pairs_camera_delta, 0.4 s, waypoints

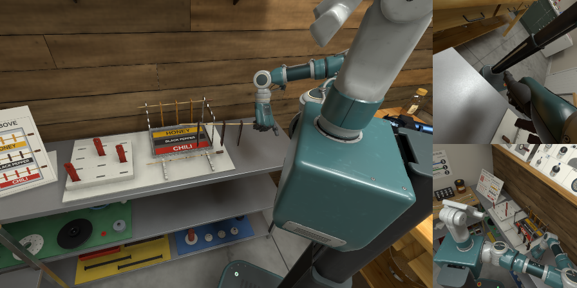R 184 -51 981, -25 61 75, 36 78 -51, 0, tips 54 100 78, 23 47 56, 5 45 53, -12 42 47, -29 43 47. Base. Camera 760, 7 -74 -67

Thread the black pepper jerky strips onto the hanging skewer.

position x=+81 y=-31 z=+48 rotation rx=+3.1 ry=-1.3 rz=-2.4 thumb thumb_x=+0 thumb_y=-1 thumb_z=+0 index index_x=+0 index_y=+2 index_z=-1 middle middle_x=+0 middle_y=+2 middle_z=-1 ring ring_x=-1 ring_y=+1 ring_z=+0 little little_x=+0 little_y=+1 little_z=+0 | base forward=+0 left=+0 turn_left=+0.0
